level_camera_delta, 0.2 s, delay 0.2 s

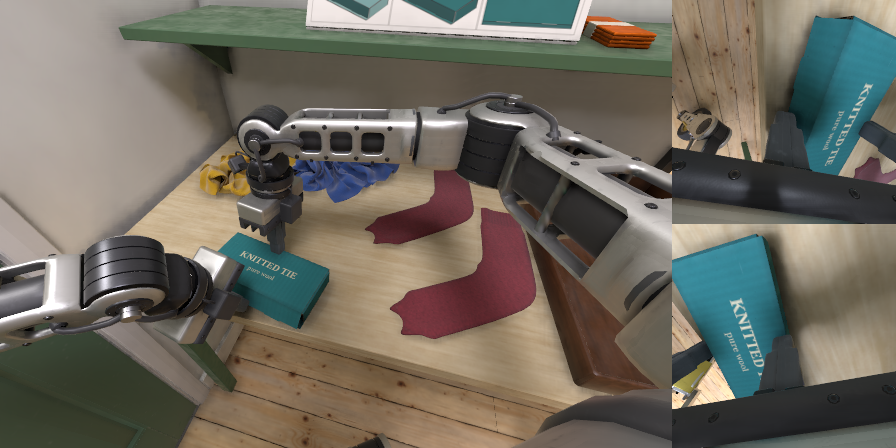R -106 383 333, -6 99 -10, 44 11 89, 0. L -157 407 230, 18 91 37, 40 -42 82, 0. Base. Head -18 45. Camera 429, 0 70 71, 100 0 0

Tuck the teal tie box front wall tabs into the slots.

R500505498499500500500 L501497502501500500500 B500500500 E500500
